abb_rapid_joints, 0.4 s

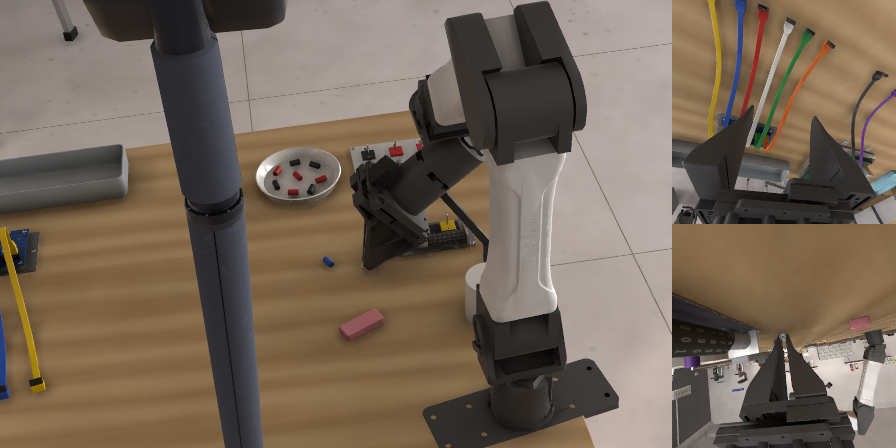R joints -6 1 136 36 41 -79, 322 -228 13, 16 74 -65, -97 23 3, 7. L joints 2 24 77 79 92 -1, 396 297 113, 1 4 -100, 4 100 4, 75. Camera -633 54 925, 74 -19 -65, -31 -95 -8
T_ROB_R: MoveAbsJ [-6.4,0.7,136.2,36.3,40.8,-79.2], vmax, fine, tool0;
T_ROB_R: g_MoveTo 6.9;
T_ROB_L: MoveAbsJ [1.7,23.9,77.2,78.6,92.0,-0.5], vmax, fine, tool0;
T_ROB_L: g_MoveTo 75.0;

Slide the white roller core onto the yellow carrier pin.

T_ROB_R: MoveAbsJ [-8.8,3.6,126.1,47.4,43.5,-60.8], vmax, fine, tool0;
T_ROB_R: g_MoveTo 2.0;
